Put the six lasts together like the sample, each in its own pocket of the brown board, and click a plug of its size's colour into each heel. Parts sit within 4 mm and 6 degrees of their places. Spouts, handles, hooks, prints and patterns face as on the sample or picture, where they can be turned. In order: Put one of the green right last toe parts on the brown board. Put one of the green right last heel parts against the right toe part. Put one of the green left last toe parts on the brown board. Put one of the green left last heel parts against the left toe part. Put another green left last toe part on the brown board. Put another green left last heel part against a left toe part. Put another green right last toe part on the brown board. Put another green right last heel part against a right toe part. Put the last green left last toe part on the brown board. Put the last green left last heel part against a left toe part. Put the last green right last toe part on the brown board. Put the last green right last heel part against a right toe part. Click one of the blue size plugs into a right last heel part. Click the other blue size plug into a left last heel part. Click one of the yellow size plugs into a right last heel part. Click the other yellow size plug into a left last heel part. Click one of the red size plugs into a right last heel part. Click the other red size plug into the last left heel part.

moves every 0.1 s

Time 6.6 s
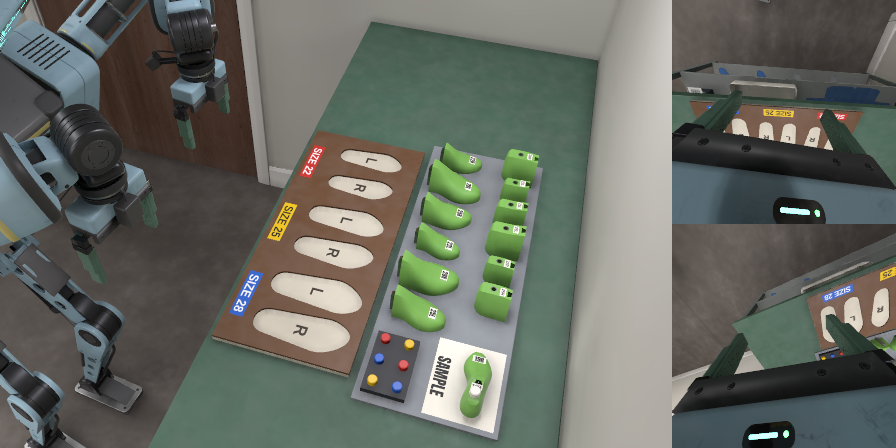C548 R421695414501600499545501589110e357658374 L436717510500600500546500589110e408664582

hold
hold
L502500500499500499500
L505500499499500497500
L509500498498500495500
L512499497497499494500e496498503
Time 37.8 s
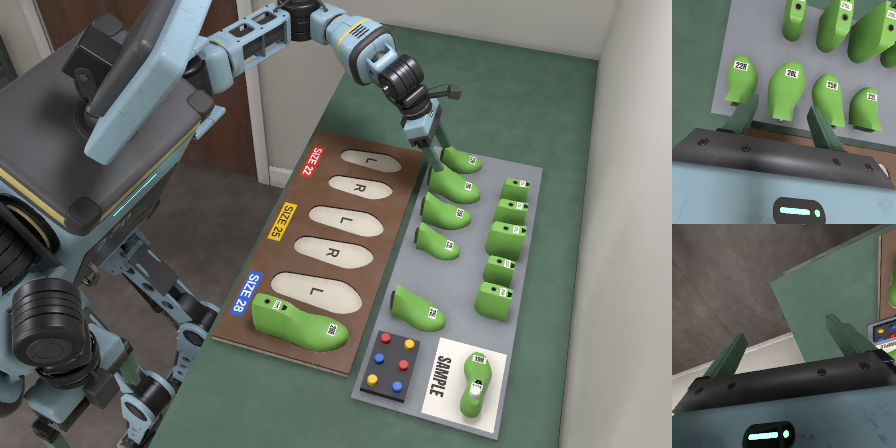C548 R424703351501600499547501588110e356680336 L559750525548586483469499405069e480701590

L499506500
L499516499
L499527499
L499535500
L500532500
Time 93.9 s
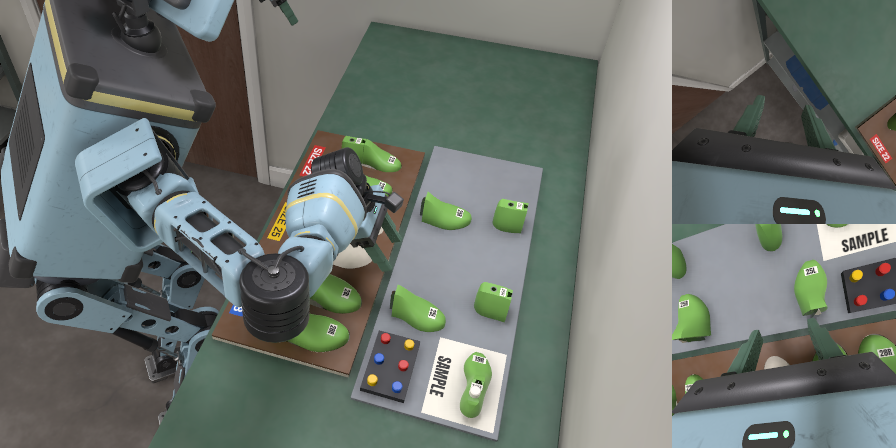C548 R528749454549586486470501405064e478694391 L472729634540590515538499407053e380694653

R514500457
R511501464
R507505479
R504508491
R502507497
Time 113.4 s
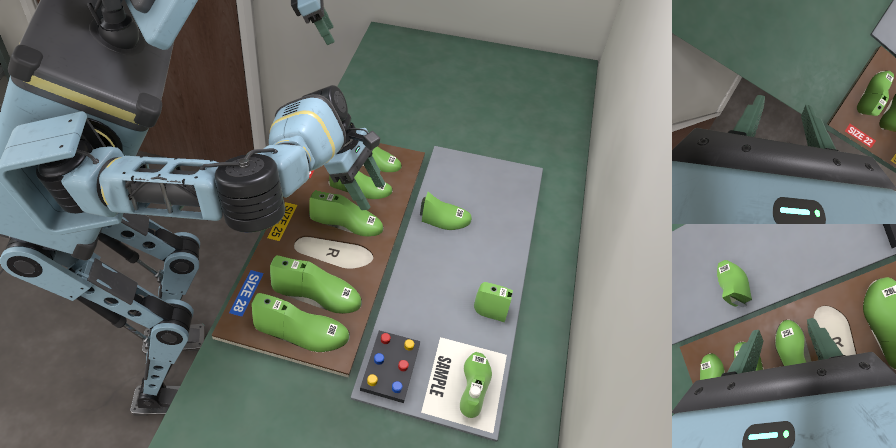C548 R522747493546586478456501410063e467685435 L497729613543590501504499400053e418695662

R549504514500494499500e509508525
R549504514500494499500
R547504514500494499500
R540504512501495499500
R531505509501495499500
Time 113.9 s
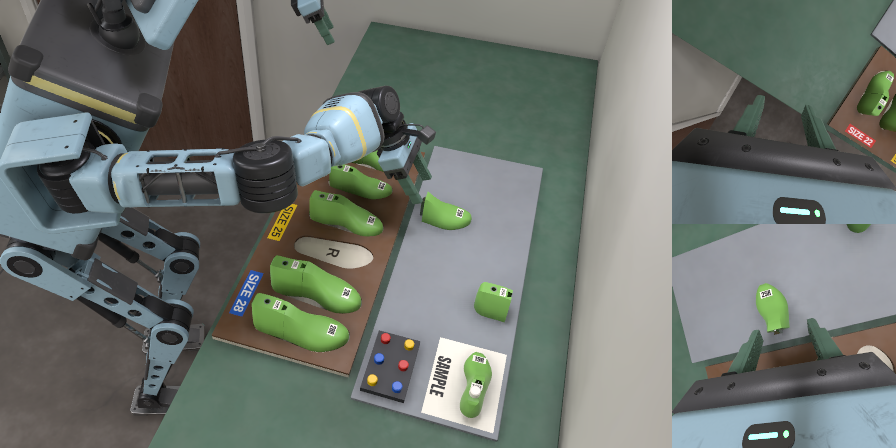C548 R547749500548586483466501406063e471691450 L497729613543590501504499400053e418695662

R518507505
R507508503
R503507502
R501505501
R501503500
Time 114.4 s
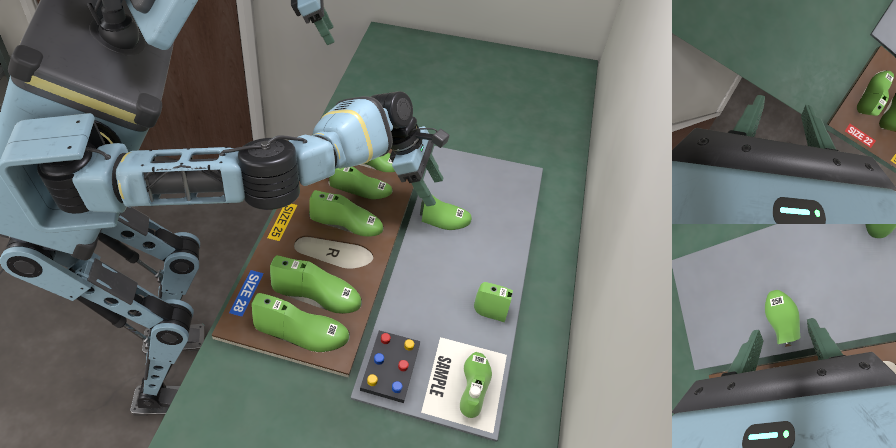C548 R552753502549586485468501405063e472695455 L497729613543590501504499400053e418695662

hold
hold
hold
R500508500500499501500
R500517500
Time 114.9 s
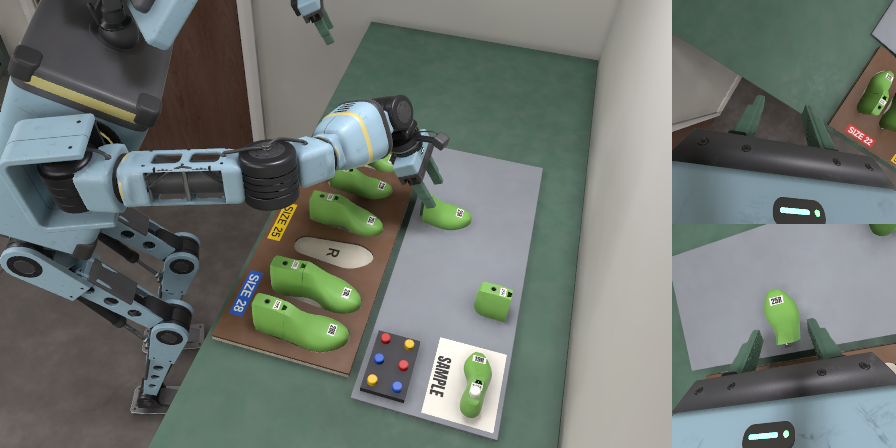C548 R552755501548586485469501405063e472696455 L497729613543590501504499400053e418695662

R499527500499499501500
R499531500
R500526501
R500517501
R500508500
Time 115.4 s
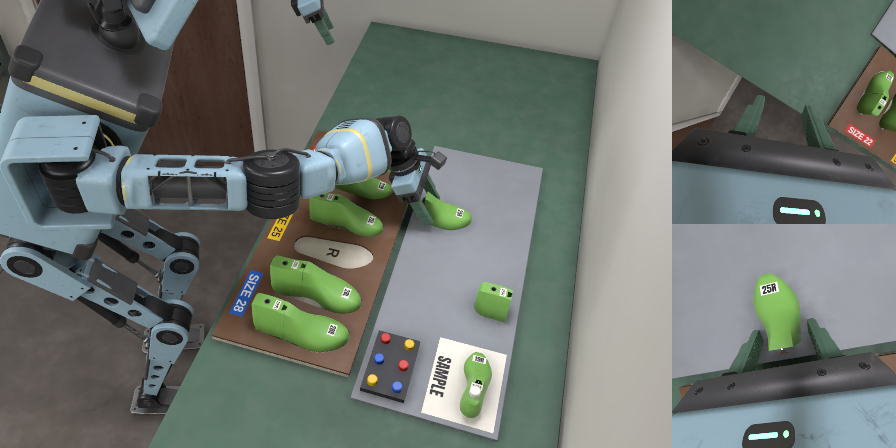C548 R552768502548586485470500405063e472703457 L497729613543590501504499400053e418695662

hold
hold
R500500500500500500471
hold
hold
hold
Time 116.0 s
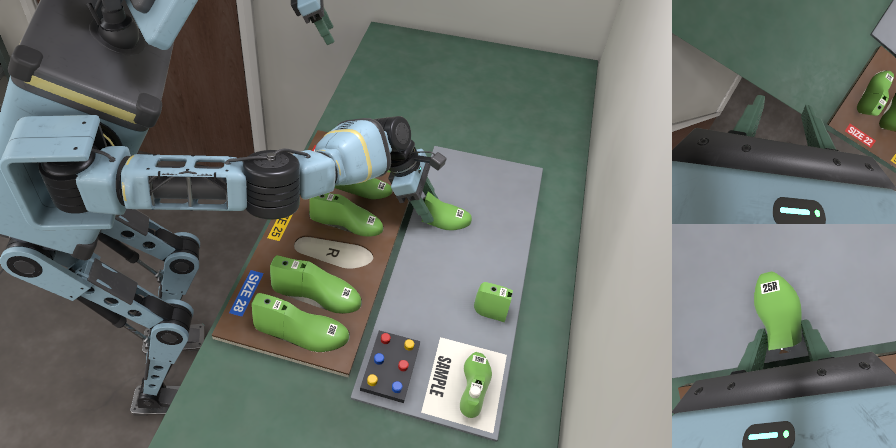C548 R552768502548586485470500405047e472703457 L497729613543590501504499400053e418695662

hold
hold
R500492499
R497484498
R485481494
R472486487
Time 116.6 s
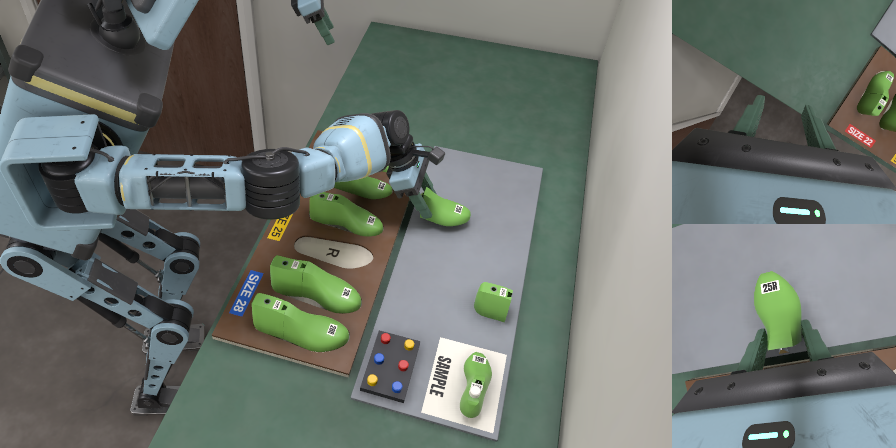C548 R549763500548586485470500405047e472700453 L497729613543590500504499400053e418695662

R461490480e493482457
R454494477e490484455
R450495476e487486455
R450496476e486488460
R449496475e484491461
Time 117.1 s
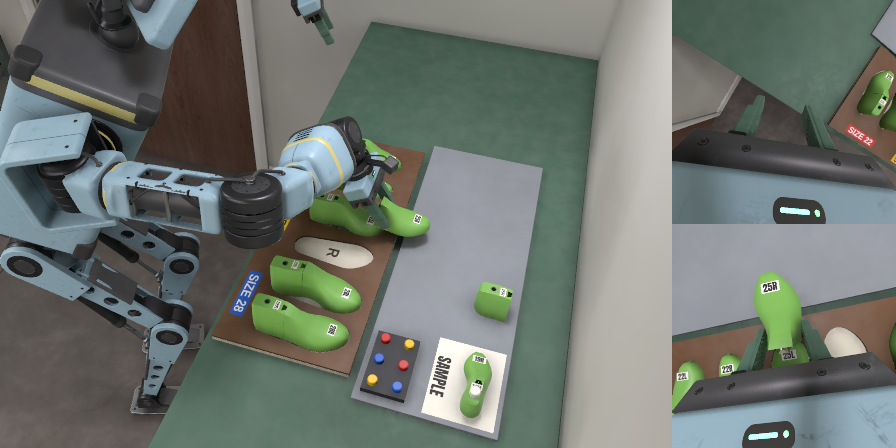C548 R525759489549586485470501405047e466692429 L497729613543590500504499400053e417695662

R450496476500501501500e483494463
R452496477e483494468
R455497478e483496470
R464502482e486500478
R475510488e492504487
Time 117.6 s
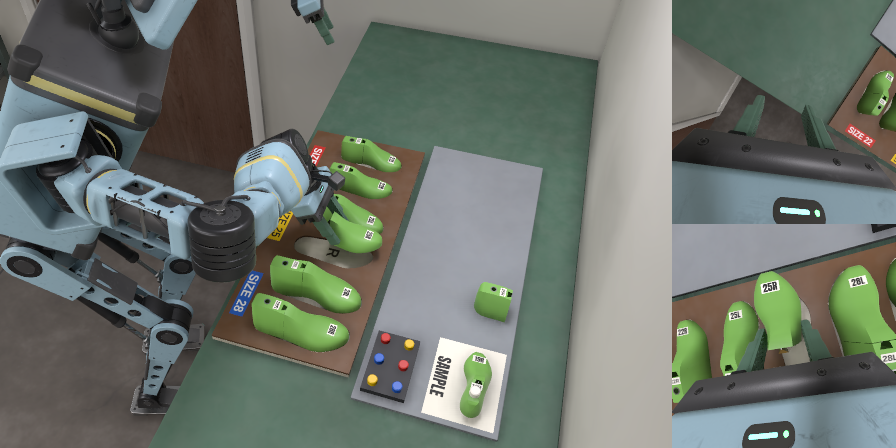C548 R501758477549586485469501405047e457690413 L497729613543590500504499400053e417695662

R488512494
R495512498
R499508500
R500506500
R500503500
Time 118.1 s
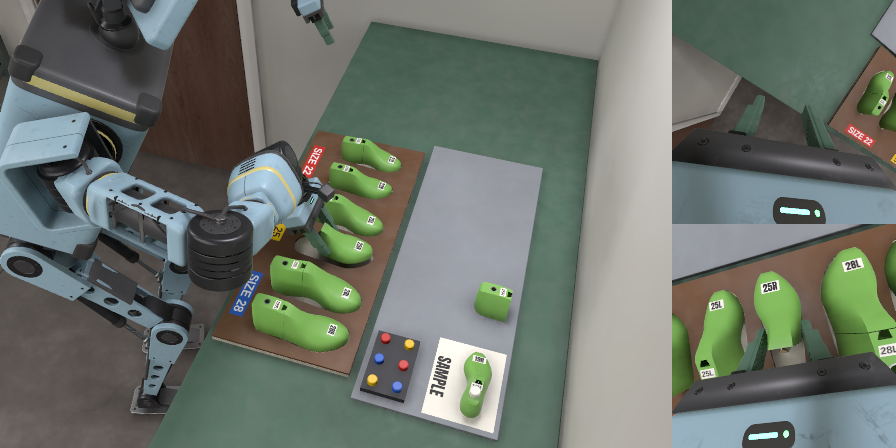C548 R497763475548586485469500405047e457692411 L497729613543590501504499400053e417695662

hold
hold
R500504500500498500500
R500509500501497499500
R500510499
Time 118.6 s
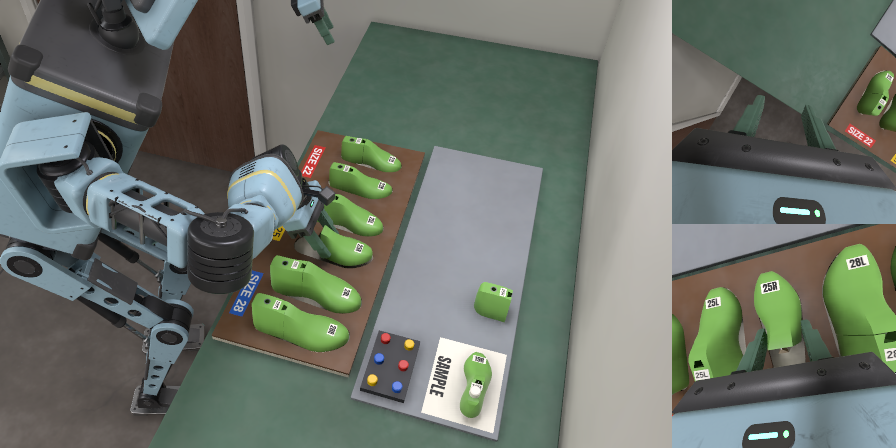C548 R497765475549586486471501404047e456694411 L497729613543590501504499400053e417695662

R500509499
hold
R500503500
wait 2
R500503500500500501513
hold
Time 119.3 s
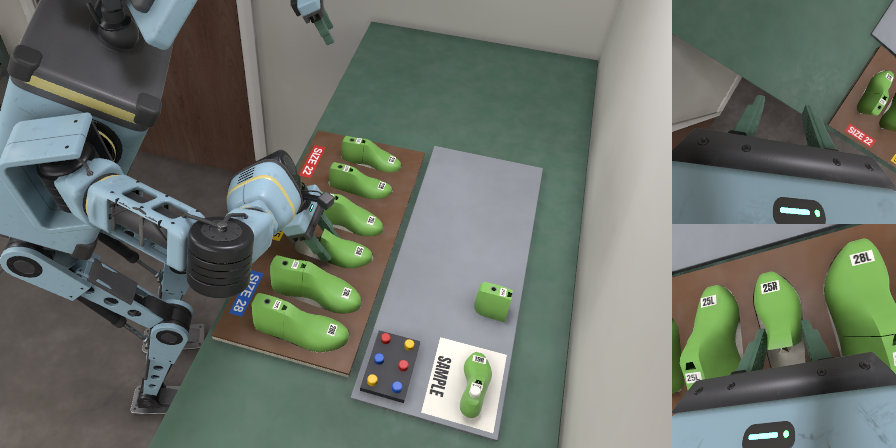C548 R497767475549586487471502404048e456695411 L497729613543590501504499400053e418695662

hold
hold
R500495500
R500488500
R506480497e496487496
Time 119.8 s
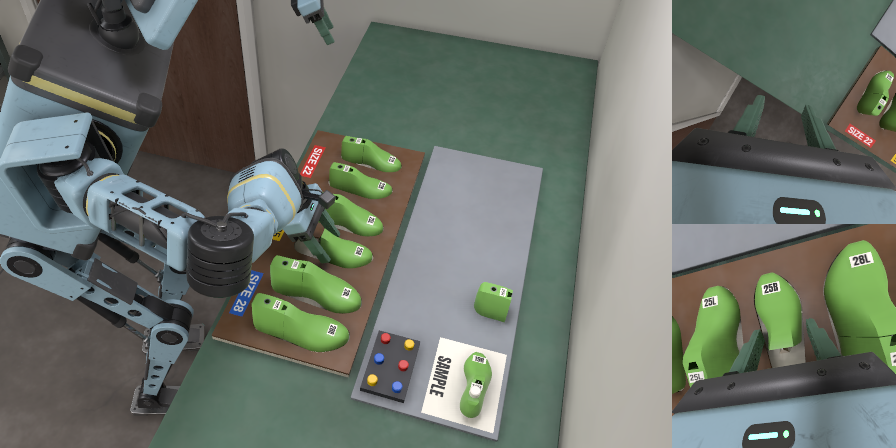C548 R498765475549586487471502404060e456694410 L497729613543590501504499400053e417695662

R517474493499500499497e496484497
R530477488499500498500e495488495
R541486483499500497500e496496495
R548492479499500496500e498498498
R549495478499500496500e501500501
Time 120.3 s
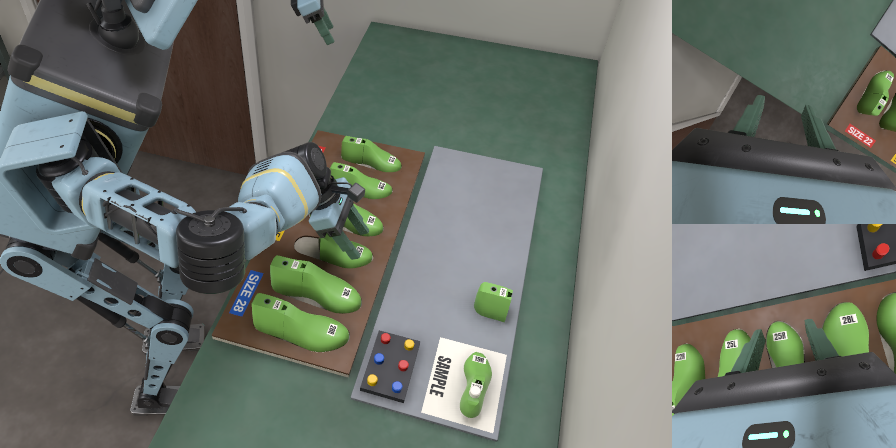C548 R515756468552584485472501404057e454689409 L497729613543590501504499400053e418695662

R549494479499500496500e502501502
R549494479499501495500e505501505
R548495479499501496500
R549495480499500496500
R549495480499500496500
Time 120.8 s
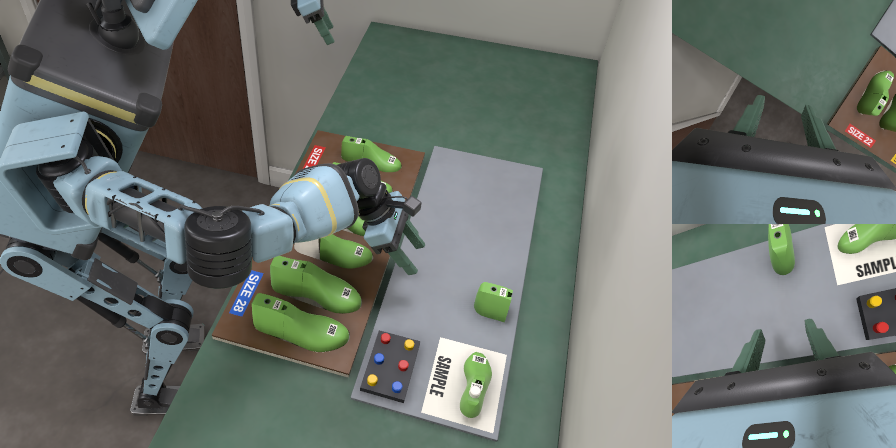C548 R542753456558580483471501404057e457691412 L497729613543590501504499400053e417695662

R548495479498500495500
R548495479498500495500e512505519
R549495480499500496500e514507524
R546494482499500496500e515509527
R540497484499500496500
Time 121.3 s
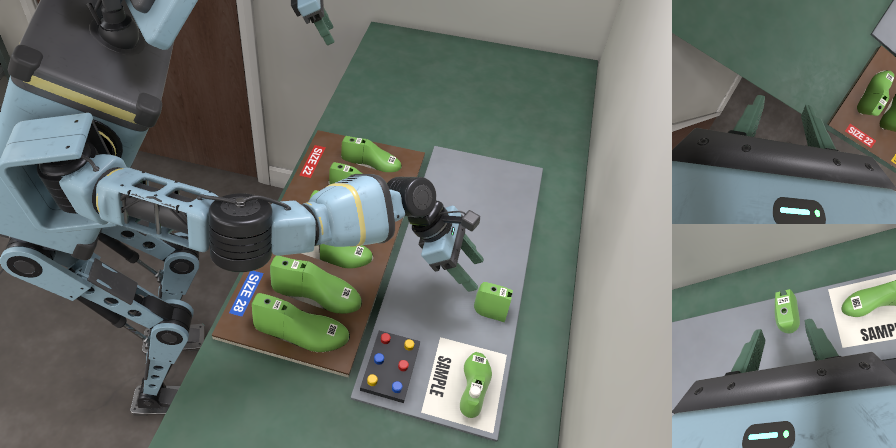C548 R568750444563576481470501405057e464695423 L497729613543590501504499400053e418695662

R529499488499500496500
R515506494
R506508499
R502507500
R501504500
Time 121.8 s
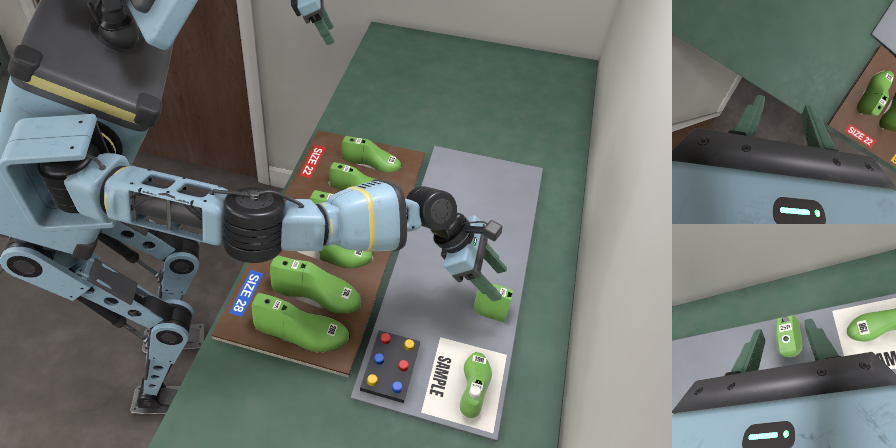C548 R576752441565573480470501405057e467699430 L497729613543590501504499400053e418695662

hold
hold
hold
R500508501500501501500
R500517501499501501500
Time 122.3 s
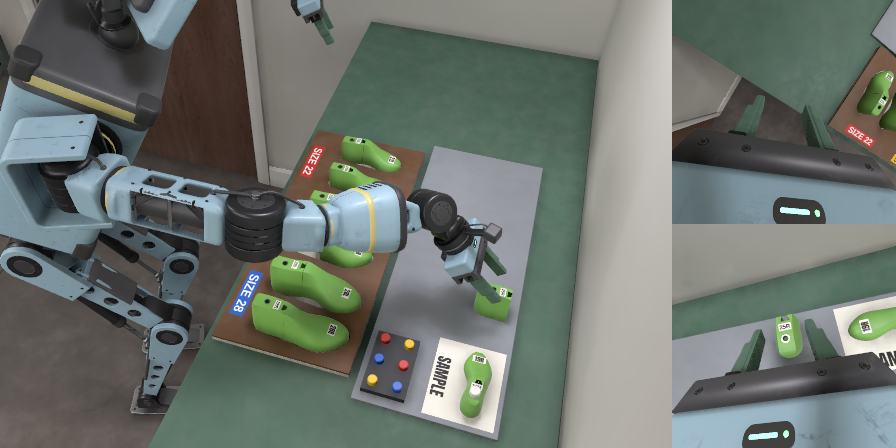C548 R576755441564574480469500405057e467700431 L497729613543590501504499400053e418695662

R500527501
R500531500
R499527500
R500516500
R500507500
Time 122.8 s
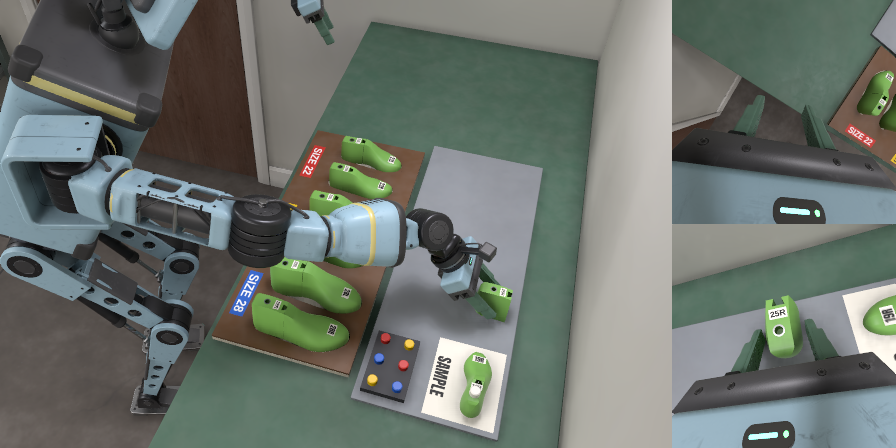C548 R576767441564574479469500405057e468707434 L497729613543590501504499400053e418695662

hold
hold
R500500500500500500479
hold
hold
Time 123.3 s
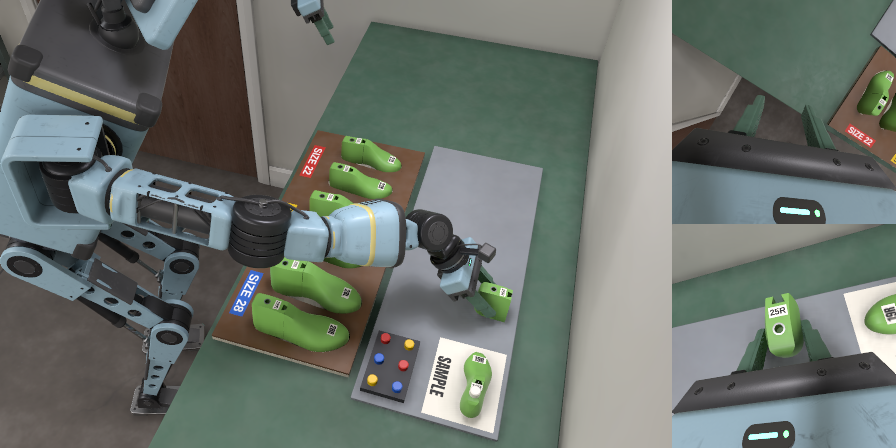C548 R576768441564574479469500405047e468708434 L497729613543590501504499400053e417695662

hold
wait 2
R500492500
R497484501
R487481505
R474484511
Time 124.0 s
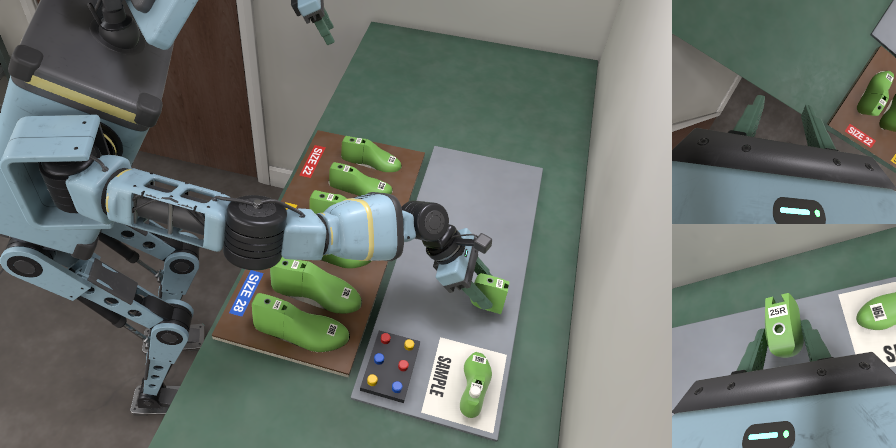C548 R572762443564574479469500405047e467704430 L497729613543590500504499400053e417695662

R463487515e488476470
R457491518501500501500
R453493520
R452493520
R451493521
